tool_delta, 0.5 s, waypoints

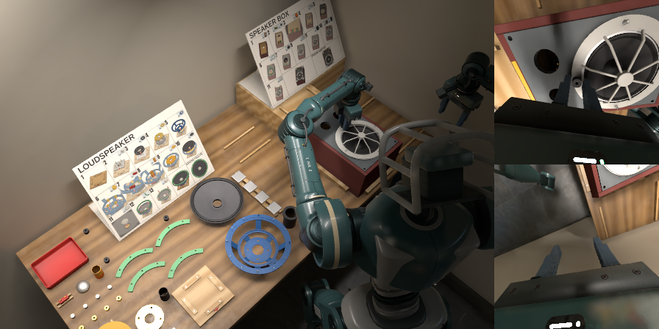R 638 1117 999, 1 100 -1, -55 1 83, 62. L 338 1266 1099, 2 100 1, 37 0 -93, 23. Base. Camera 1430, 0 81 59, 100 0 0

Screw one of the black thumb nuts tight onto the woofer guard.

R500500500 L500501500500500504488 B500500500
